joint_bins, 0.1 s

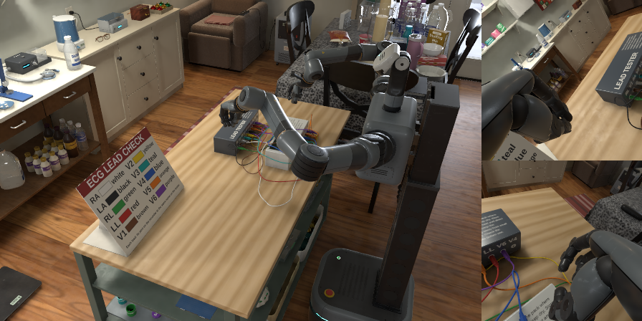R joints 75 105 -67 120 -105 77 -73, 505 -324 180, 21 25 -95, 46 -88 -13, 11, tips 17 27 107, 26 66 109, 6 44 75, -13 41 67. L joints 84 81 -66 116 85 -51 30, 618 140 289, 16 -11 -98, -83 52 -20, 0, tips 16 -42 124, 24 -53 125, 6 -52 125, -13 -52 121. Torso joints 569. Base. Camera 49 1495 1129, 30 -76 -57, -93 -36 0

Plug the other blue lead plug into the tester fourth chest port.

130 116 129 124 125 149 155 30 128 128 128 128 128 128 128 128 128 128 128 128 128 128 128 128 128 128 128 0 128 128 128 128 128 128 128 128 128 128 128 128 128 128 128 128
